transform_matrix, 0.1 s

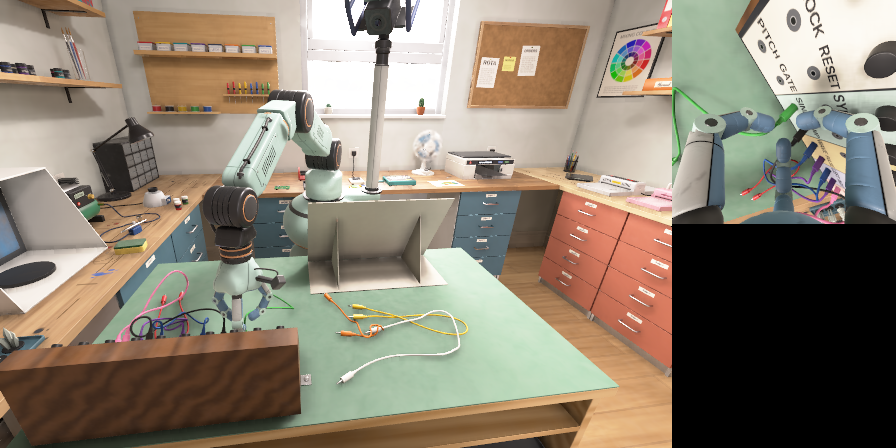R 613 -231 911, 5 -2 -100, 53 -85 4, 27, tips 0 -20 133, 21 12 134, -18 10 133. Base. Camera 1138 -112 1339, -92 13 -38, 13 99 1
matrix: 0.847 0.529 0.052 0.613 0.530 -0.848 -0.015 -0.231 0.036 0.040 -0.999 0.911; gripper: 0.027; thumb: 0.000 -0.020 0.133; index: 0.021 0.012 0.134; middle: -0.018 0.010 0.133
base: 0.000 0.000 0.000

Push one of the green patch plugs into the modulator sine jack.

matrix: 0.668 0.742 0.055 0.608 0.744 -0.667 -0.044 -0.231 0.005 0.070 -0.998 0.940; gripper: 0.025; index: 0.018 0.011 0.133; middle: -0.017 0.010 0.133
